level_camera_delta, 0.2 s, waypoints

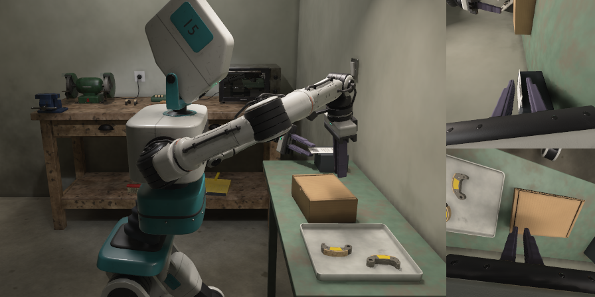R 334 401 1125, 13 98 15, -10 -14 99, 14. L 350 482 1612, 57 11 -82, -19 98 0, 28. Base. Camera 1418, 0 28 96, 100 1 0

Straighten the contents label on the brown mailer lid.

R500499500 L500500500501501500472 B500500500
